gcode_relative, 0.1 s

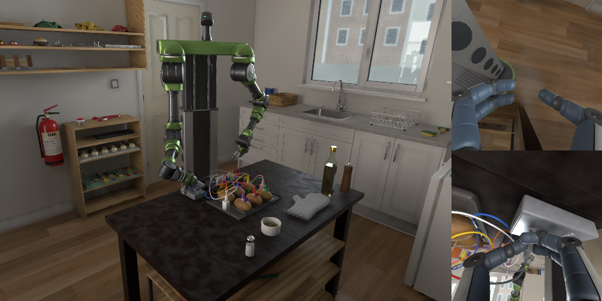R 390 -172 807, -38 55 -74, -68 -71 -18, 0, tips 0 -6 129, 12 -1 127, -12 13 131. L -99 299 762, -50 -16 -85, -45 89 10, 34, tips 0 26 129, 12 -25 131, -12 -25 130. Base. Camera 1840 -630 1549, -87 37 -32, 39 92 2

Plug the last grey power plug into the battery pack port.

T1 G91 G1 X0.1 Y0.1 Z-1.0
